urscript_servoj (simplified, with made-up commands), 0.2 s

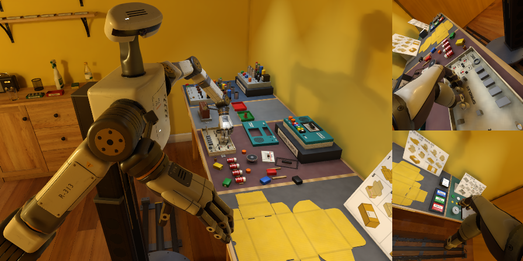R joints -50 71 95 119 93 -98 10, 326 -502 491, 0 0 -100, 100 0 0, 96, tips 15 -12 123, 21 106 124, 4 106 125, -13 107 122, -28 104 102. L joints 52 79 -112 57 -13 64 43, 296 582 29, -2 -5 -100, -30 95 -5, 21, tips 15 -29 125, 24 -65 126, 6 -65 125, -10 -41 62, -22 -40 56. Torso joints 820. Base. Camera 408 -871 891, -16 86 -48, 99 16 -5
right: servoj([-0.8692, 1.2319, 1.6654, 2.0809, 1.6270, -1.7075, 0.1740])
right: rq_move(0)
right: set_thumb([0.015, -0.012, 0.123])
right: set_index([0.021, 0.106, 0.124])
right: set_middle([0.004, 0.106, 0.125])
right: set_ring([-0.013, 0.107, 0.122])
right: set_little([-0.028, 0.104, 0.102])
left: servoj([0.9046, 1.3773, -1.9596, 0.9950, -0.2239, 1.1096, 0.7455])
left: rq_move(199)
left: set_thumb([0.015, -0.029, 0.125])
left: set_index([0.024, -0.065, 0.126])
left: set_middle([0.006, -0.065, 0.125])
left: set_ring([-0.010, -0.041, 0.062])
left: set_little([-0.022, -0.040, 0.056])
set_torso([0.820])
set_base([0.000, 0.000, 0.0000])

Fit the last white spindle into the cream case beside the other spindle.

left: servoj([0.9101, 1.3865, -1.9583, 1.0080, -0.2308, 1.1030, 0.7480])
left: rq_move(201)
left: set_index([0.024, -0.065, 0.125])
left: set_ring([-0.010, -0.041, 0.064])
left: set_little([-0.022, -0.040, 0.058])
set_base([0.000, 0.000, 0.0002])
